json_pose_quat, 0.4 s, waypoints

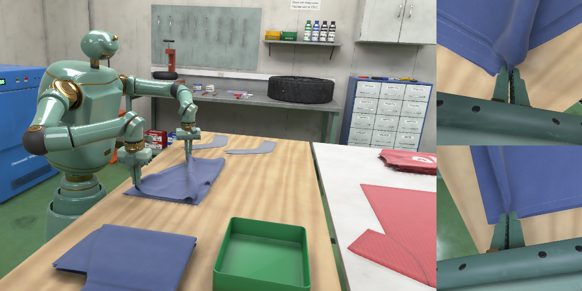R 466 -355 51, 3 6 -100, 100 0 3, 3. L 537 67 34, 3 1 -100, -94 -34 -4, 5. Base. Camera 951 -1411 525, -17 94 -28, 98 20 5
{"right": {"position": [0.466, -0.355, 0.051], "rotation": [0.011, -0.706, -0.707, -0.032], "gripper": 0.003}, "left": {"position": [0.537, 0.067, 0.034], "rotation": [0.015, -0.818, 0.574, -0.010], "gripper": 0.005}, "base": [0.000, 0.000, 0.000]}

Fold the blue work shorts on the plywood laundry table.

{"right": {"position": [0.488, -0.357, 0.101], "rotation": [0.021, -0.703, -0.710, -0.019], "gripper": 0.000}, "left": {"position": [0.556, 0.071, 0.067], "rotation": [0.032, -0.797, 0.602, -0.027], "gripper": 0.000}, "base": [0.000, 0.000, -0.001]}
